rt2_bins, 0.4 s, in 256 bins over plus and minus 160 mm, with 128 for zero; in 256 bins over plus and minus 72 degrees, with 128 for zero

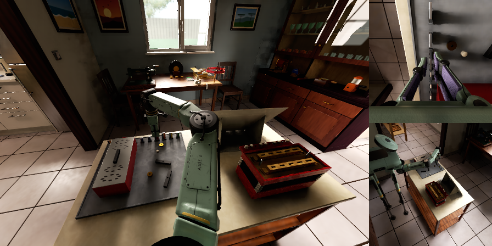R 854 90 72, 0 0 -100, -100 -6 0, 14. Base. Camera 243 -11 571, 81 -11 -58, -13 -99 0

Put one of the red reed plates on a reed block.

0 128 128 128 128 128 128 254 128 128 128
